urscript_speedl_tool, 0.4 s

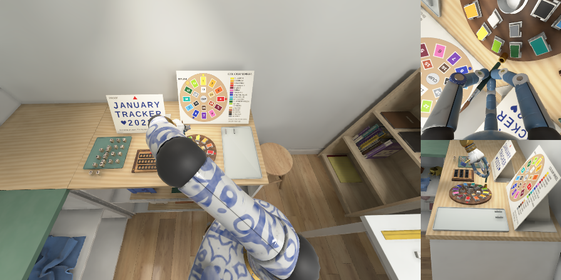R -145 653 509, 19 83 53, -95 29 -12, 6, tips 0 -12 146, 8 4 145, -9 6 146. Base. Camera 745, 0 82 57, 100 0 0

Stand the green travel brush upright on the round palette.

speedl(in_tool([0.002, 0.000, 0.004, 0.00, 0.00, 0.00]), a=5)
rq_move(255)
set_thumb([0.000, 0.000, 0.000])
set_index([-0.009, -0.004, -0.004])
set_middle([0.002, 0.001, 0.000])
set_base([0.000, 0.000, 0.000])
